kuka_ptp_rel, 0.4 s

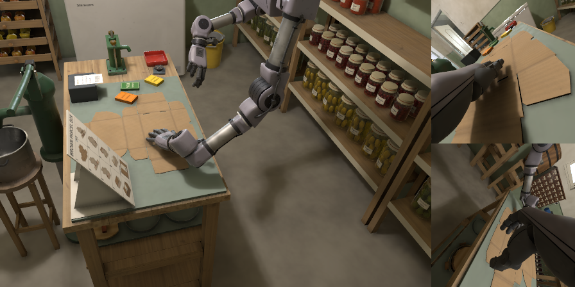R joints -35 23 115 -122 58 79, 231 -164 926, 34 -1 -94, 3 100 0, 66, tips 15 6 125, 24 87 126, 5 87 126, -11 40 66, -27 38 59. L joints 6 6 49 -115 61 68, 401 107 780, 6 -20 -98, -25 94 -21, 29, tips 55 -104 74, 30 -143 97, 5 -154 101, -20 -145 98, -44 -120 88. Torso joints 620. Base. Camera 589 1114 1726, -26 -71 -66, -95 30 6

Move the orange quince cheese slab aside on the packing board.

R: GRIP(69.9)
R: SET_thumb({thumb_x -0.2, thumb_y -17.7, thumb_z -1.6})
R: SET_index({index_x 1.0, index_y 18.2, index_z -1.5})
R: SET_middle({middle_x 0.0, middle_y -42.7, middle_z -42.6})
L: GRIP(13.9)
L: SET_middle({middle_x 0.0, middle_y 0.0, middle_z 1.2})
